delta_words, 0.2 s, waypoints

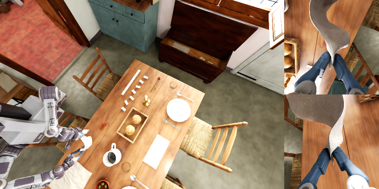R -531 1003 -103, 32 69 64, 89 1 -46, 2. L -488 897 22, 3 100 5, -85 0 53, 2. Base. Camera 1927, -4 94 34, 100 5 0

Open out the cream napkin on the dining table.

R left 26 up 1 near 9 tipnear 12 cw 1 tipleft 7 close 2 L left 9 down 32 away 4 tipaway 0 close 2
